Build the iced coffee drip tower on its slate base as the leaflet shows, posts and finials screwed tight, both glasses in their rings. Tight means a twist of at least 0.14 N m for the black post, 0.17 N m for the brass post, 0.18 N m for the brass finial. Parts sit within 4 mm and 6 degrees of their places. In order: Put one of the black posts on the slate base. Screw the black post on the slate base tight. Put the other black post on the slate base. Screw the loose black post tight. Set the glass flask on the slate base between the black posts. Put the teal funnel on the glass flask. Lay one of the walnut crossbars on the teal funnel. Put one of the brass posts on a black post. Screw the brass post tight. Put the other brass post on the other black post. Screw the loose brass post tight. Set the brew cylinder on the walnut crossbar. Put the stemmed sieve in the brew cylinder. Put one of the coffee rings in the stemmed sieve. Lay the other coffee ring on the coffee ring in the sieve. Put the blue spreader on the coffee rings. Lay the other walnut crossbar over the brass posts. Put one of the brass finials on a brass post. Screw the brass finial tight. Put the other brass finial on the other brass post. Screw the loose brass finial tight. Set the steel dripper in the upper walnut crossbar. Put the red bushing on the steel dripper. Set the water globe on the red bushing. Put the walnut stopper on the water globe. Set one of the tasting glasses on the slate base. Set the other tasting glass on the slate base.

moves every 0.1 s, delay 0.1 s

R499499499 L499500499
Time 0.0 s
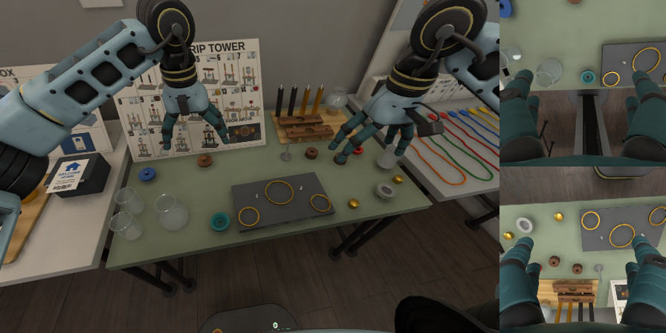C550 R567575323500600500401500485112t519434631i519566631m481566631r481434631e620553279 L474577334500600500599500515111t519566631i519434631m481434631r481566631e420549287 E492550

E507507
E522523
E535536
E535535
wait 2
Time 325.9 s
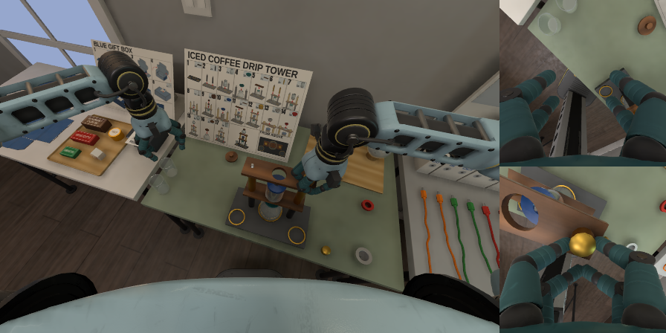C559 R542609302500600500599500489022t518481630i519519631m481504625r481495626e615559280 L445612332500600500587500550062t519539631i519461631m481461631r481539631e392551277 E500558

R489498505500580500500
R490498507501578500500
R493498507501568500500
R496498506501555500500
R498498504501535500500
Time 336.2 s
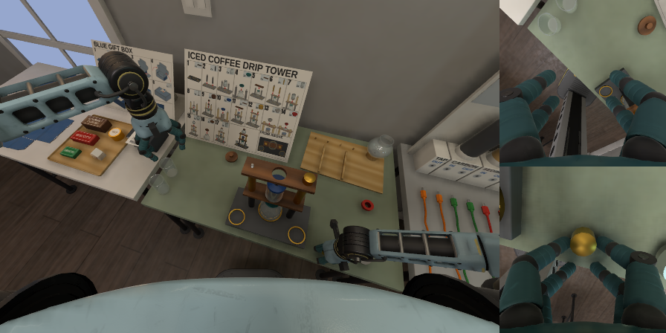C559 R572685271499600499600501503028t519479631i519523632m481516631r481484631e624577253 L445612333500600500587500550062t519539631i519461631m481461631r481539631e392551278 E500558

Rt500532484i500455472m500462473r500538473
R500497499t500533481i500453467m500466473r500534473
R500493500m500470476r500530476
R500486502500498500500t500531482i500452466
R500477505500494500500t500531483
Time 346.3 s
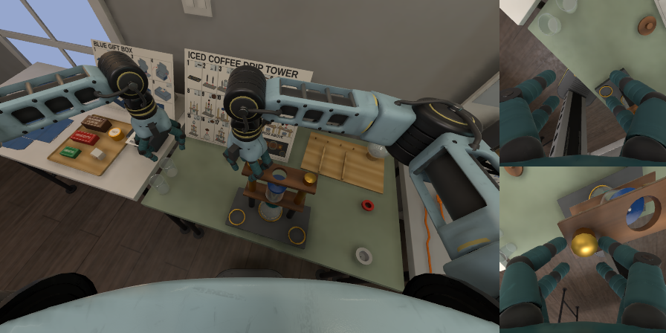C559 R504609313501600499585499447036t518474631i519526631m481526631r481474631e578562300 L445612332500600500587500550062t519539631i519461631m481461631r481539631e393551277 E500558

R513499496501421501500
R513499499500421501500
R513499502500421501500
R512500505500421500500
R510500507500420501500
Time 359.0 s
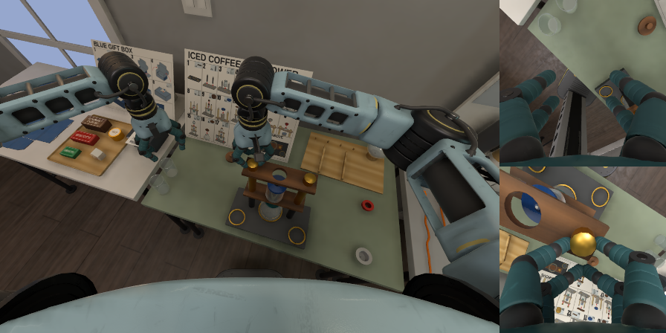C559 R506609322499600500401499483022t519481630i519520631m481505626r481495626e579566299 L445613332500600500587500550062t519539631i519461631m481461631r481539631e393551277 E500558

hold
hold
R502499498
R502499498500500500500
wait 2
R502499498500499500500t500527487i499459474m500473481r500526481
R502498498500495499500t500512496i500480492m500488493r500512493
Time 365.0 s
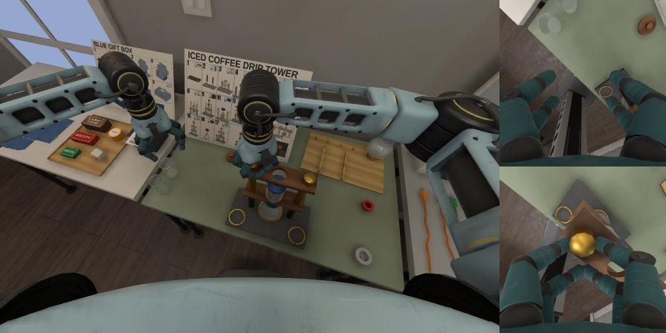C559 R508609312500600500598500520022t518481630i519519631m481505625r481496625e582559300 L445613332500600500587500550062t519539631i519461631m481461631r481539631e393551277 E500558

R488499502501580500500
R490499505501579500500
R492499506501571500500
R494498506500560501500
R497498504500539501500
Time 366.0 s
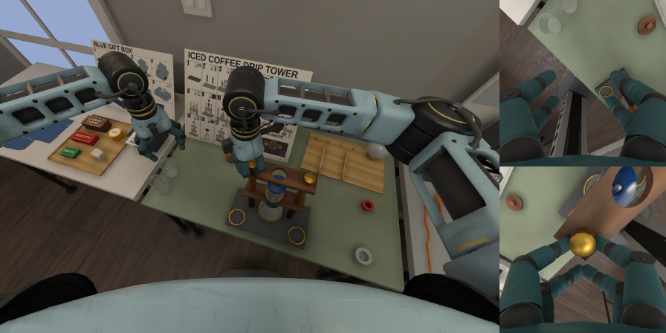C559 R502609315499600500543500410022t518481630i519519631m481505625r481496625e578562300 L445613332500600500587500550062t519539631i519461631m481461631r481539631e393551277 E500558

R501498500500507500500
R500498501500514500500
R500498502500519500500
R500498502501521500500
R500498502501521500500
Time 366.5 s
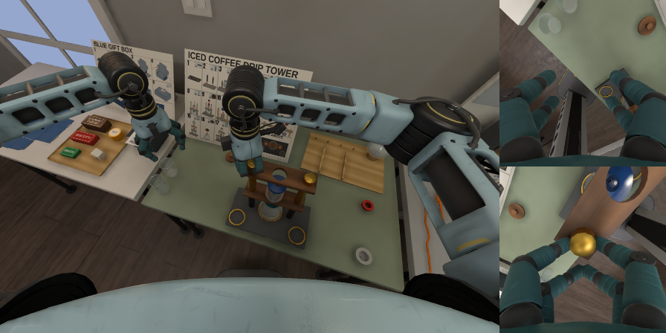C559 R502609316499600499527500404022t518481630i519519631m481505625r481496625e577562300 L445613332500600500587500550062t519539631i519461631m481461631r481539631e393551277 E500558

R500498502501522500500
R501498502500522500500
R501498502500522500500
R501498502500521500500i499455468
R501498502501521499500
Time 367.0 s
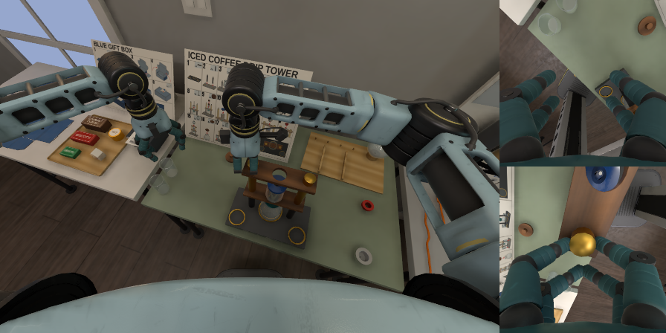C559 R502609317499600499500499400022t518481630i519519631m481505625r481496625e577562300 L445613332500600500587500550062t519539631i519461631m481461631r481539631e393551277 E500558

R502498502501521499500
R502498502501522500500
R502498502500522500500
R502498502500522500500
R502498502500521500500
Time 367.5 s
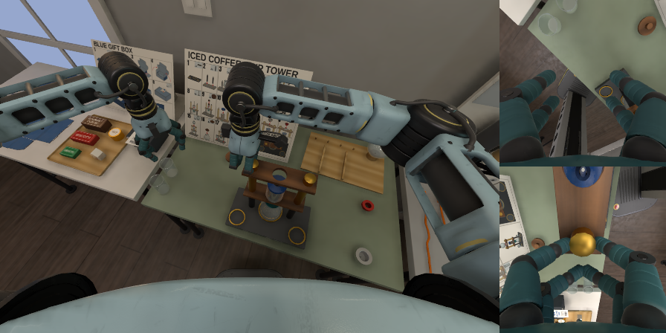C559 R502609318499600500468499405022t518481630i519519631m481505625r481496625e577563300 L445613332500600500586500550062t519539631i519461631m481461631r481539631e393551277 E500558

R502498502500521500500
R503498502500522500500
R503498502500521500500
R501499498500496500500t501531484i499455468
Ri499455468
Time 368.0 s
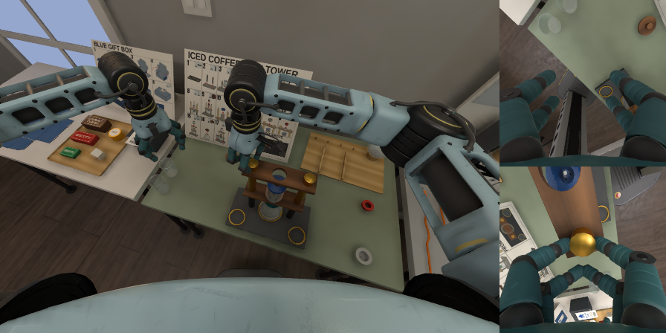C559 R503609320499600500445499416022t518481630i519519631m481505625r481496625e577564300 L445613332500600500586500550062t519539631i519461631m481461631r481539631e393551277 E500558

Ri499455468
Ri499455468
R501499498i499455468
R501499498500501500500i499455468
R502499499500506500500i499455468
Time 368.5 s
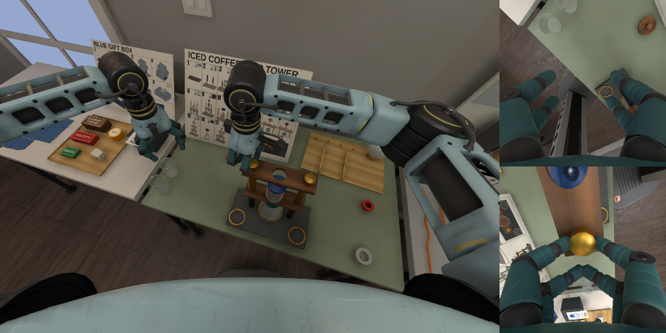C559 R502609319499600499454499411022t519481630i519519631m481505625r481496625e577564300 L445613332500600500586500550062t519539631i519461631m481461631r481539631e393551277 E500558

R502499500500510500500
R502499500500509500500
R502499499500506500500
hold
hold
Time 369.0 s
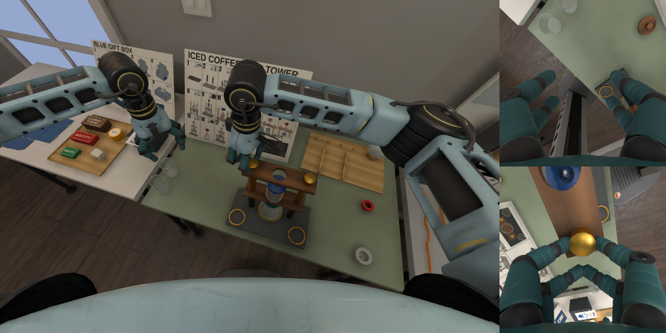C559 R503609320499600499446499416022t519481630i519519631m481505625r481496625e577564300 L445613332500600500587500550062t519539631i519461631m481461631r481539631e393551277 E500558

hold
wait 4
R502499499500506500500
R503499500500511500500
R503499500500511500500
hold
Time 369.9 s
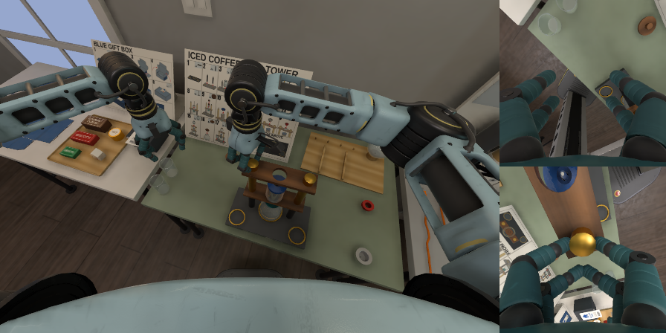C559 R503609320499600499440499420022t518481630i519519631m481505625r481496625e577564300 L445613332500600500587500550062t519539631i519461631m481461631r481539631e393551277 E500558

Ri499455467
hold
hold
R502499499500505500500
R502499499500509500500
hold
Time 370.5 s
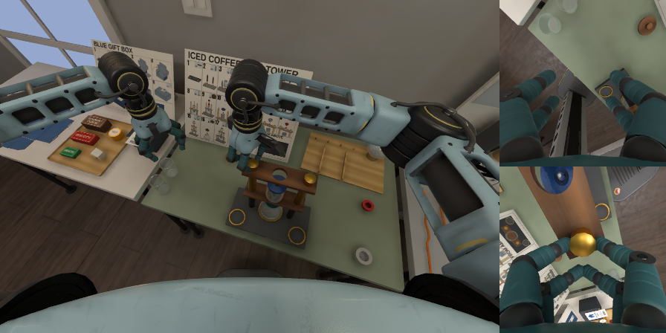C559 R503609320499600499438499422022t518481630i519519631m481505625r481496625e577564300 L445613332500600500587500550062t519539631i519461631m481461631r481539631e393551277 E500558

R502499499
hold
hold
Rt500517494i499473488m500485492r500515492
Rt501500500i500501500m500499500r500499500
Rt500498500i500502500m500502500r500498500
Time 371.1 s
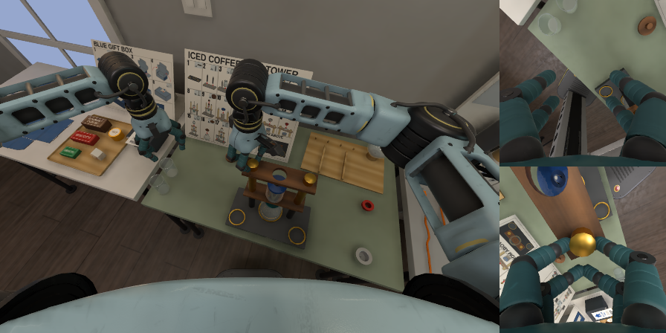C559 R503609320499600499433499426023t518481630i519520631m481506626r481495625e577564300 L445613332500600500587500550062t519539631i519461631m481461631r481539631e393551277 E500558

Rt500496500i500504500m500504500r500496500
Rt500491500i500508500m500513502r500487502
R501499499501501500500t500490501i500509500m500516504r500483504
R501499499t500495501i500505500m500516504r500483504
Rm500512503r500488503
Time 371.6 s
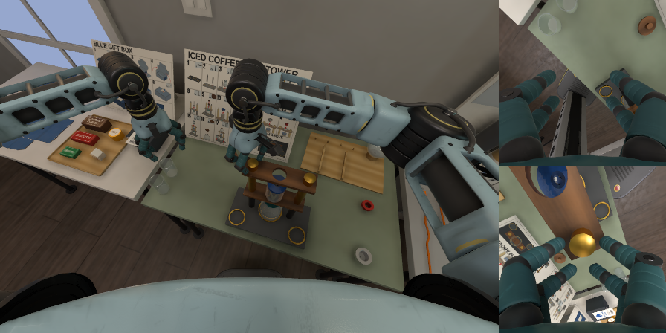C559 R503609320499600500432499427043t518470631i519529631m481521629r481479629e577564300 L445613332500600500587500550062t519539631i519461631m481461631r481539631e393551277 E500558

R501500499500500500500r500493502
Rm500505501r500496501
hold
Rr500498500
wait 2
R501495498t500488500i500512500m500512500r500488500
R501490498t500482500i500518500m500519500r500481500
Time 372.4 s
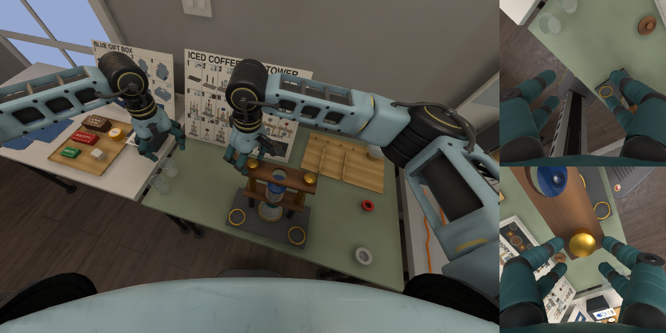C559 R503609320499600500432499427043t518471631i519529631m481529631r481471631e577564300 L445613332500600500587500550062t519539631i519461631m481461631r481539631e393551277 E500558

R501484499r500483500
R503479499
R511477497
R523476493e520482498
R543477487e541481491
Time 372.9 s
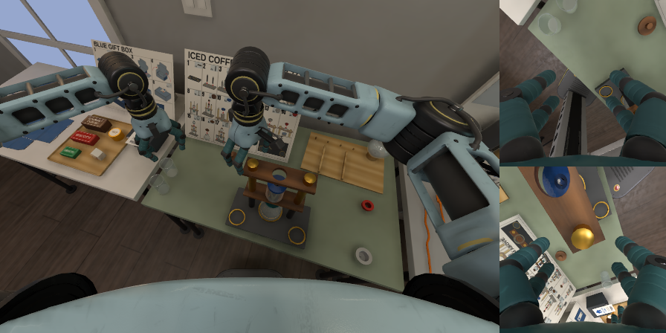C559 R504603320499600500432499427077t518453631i519546631m481547631r481453631e578562300 L445613332500600500586500550062t519539631i519461631m481461631r481539631e393551277 E500558

R561480482
R576486477
R585492475
R588502473
R589510473
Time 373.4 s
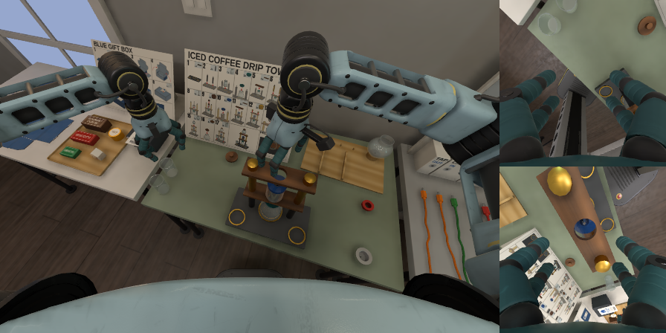C559 R530596313498600501432499427078t518453631i519547631m481547631r481453631e606557288 L445612332500600500587500550062t519539631i519461631m481461631r481539631e392551277 E500558

R586522473
R583532473
R577544472
R571553472
R564560470
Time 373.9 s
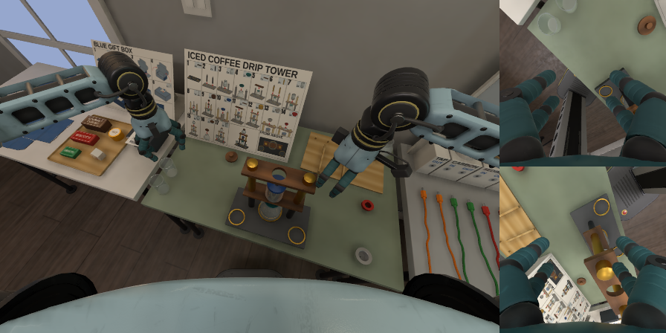C559 R563607303498600500432499427078t518453631i519547631m481547631r481453631e629556257 L445612332500600500587500550062t519539631i519461631m481461631r481539631e392551277 E500558

R558565469
R552568466
R548569463
R544570460
R540571458
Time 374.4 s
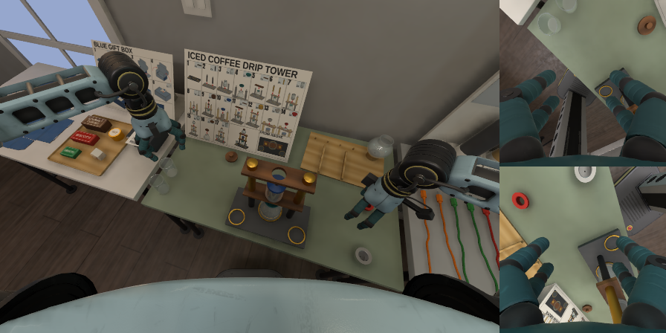C559 R585635291498600499432498427078t518453631i519547631m481547631r481453631e633551236 L445612333500600500587500550062t519539631i519461631m481461631r481539631e392551278 E500558

R536573458
R532573459
R526569465
R520561472
R514549481
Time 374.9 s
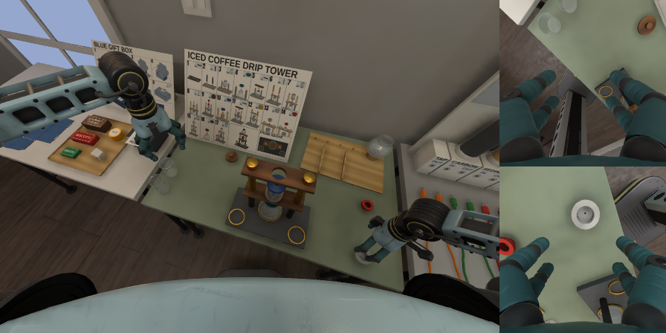C559 R599664276498600499432499427078t518453631i519547631m481547631r481453631e632554236 L445612333500600500587500550062t519539631i519461631m481461631r481539631e392551278 E500558

R509537488
R504522493
R501511497
hold
hold
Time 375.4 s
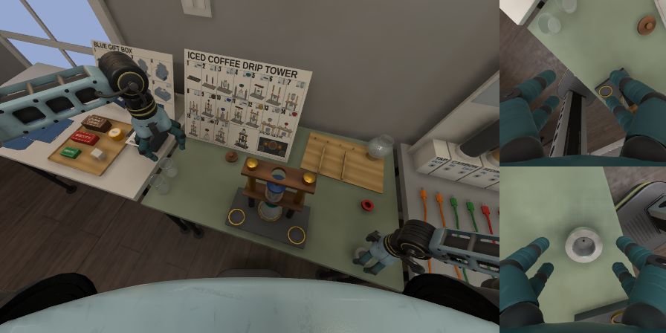C559 R602676272499600500432499427078t518453631i519547631m481547631r481453631e632558239 L445612333500600500587500550062t519539631i519461631m481461631r481539631e392551278 E500558

hold
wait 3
R498500500
hold
hold
hold
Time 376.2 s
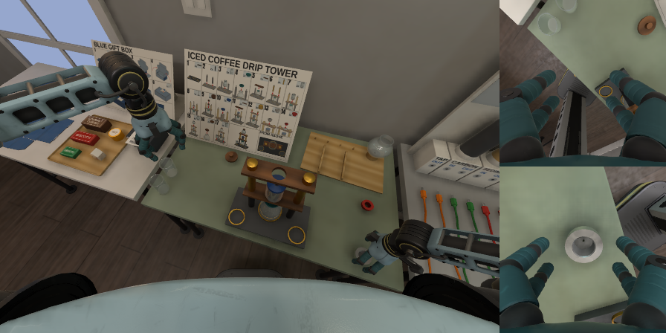C559 R602676272499600500432499427078t518453631i519547631m481547631r481453631e632559239 L445612333500600500587500550062t519539631i519461631m481461631r481539631e392551278 E500558

R500508498500501499500t500503500i500497500m500496500r500504500
R500516497t500512500i500488500m500487500r500513500
R500519497500501499500
R500515498501501499500t500511500i500488500m500488500r500512500
R499509499t500512500i500488500m500488500r500512500
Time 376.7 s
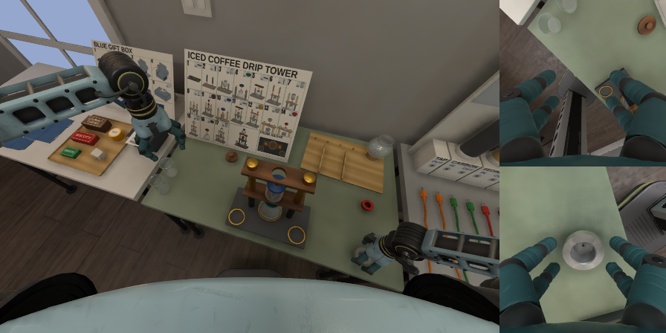C559 R602681272500600500431500427056t518465631i519536631m481536631r481464631e631562242 L445612333500600500587500550062t519539631i519461631m481461631r481539631e392551278 E500558

R499504499t500512500i500488500m500488500r500512500
Rt500512500i500488500m500488500r500512500
Rt500502499i500496499m500496499r500504499
Rt500506497i500490497m500490497r500508497
Rt500511496i500483495m500483495r500515495
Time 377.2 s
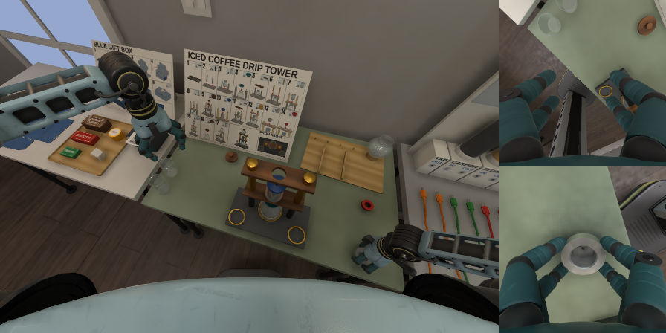C559 R602683272500600500431500428039t518473632i519528632m481528631r481474631e631563242 L445612333500600500587500550062t519539631i519461631m481461631r481539631e392551278 E500558

Rt500509498i500488497m500487497r500511497
Rm500488497
R499497499
R499493499
R499485501
R497475503
